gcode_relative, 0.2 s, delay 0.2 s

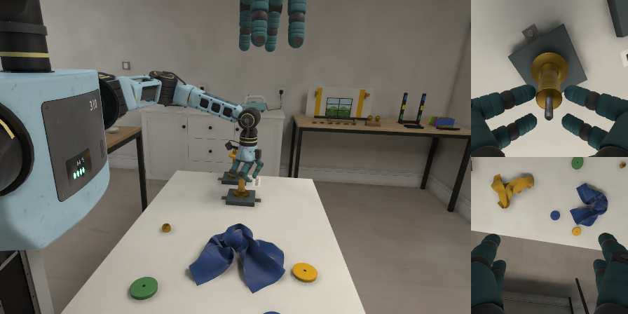R 396 -112 502, 0 0 -100, 0 100 0, 112, tips 19 -66 131, 19 66 131, -19 66 131, -19 -66 131. L 453 433 78, 0 0 -100, 63 78 0, 27, tips 19 22 109, 19 -21 109, -19 -21 109, -19 22 109. Base. Camera 331 -474 475, 8 94 -32, 100 -8 3

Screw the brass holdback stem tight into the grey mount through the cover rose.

T2 G91 G1 X-2.1 Y8.2 Z0.4 A0.4 B-0.2 C24.8 S27.2
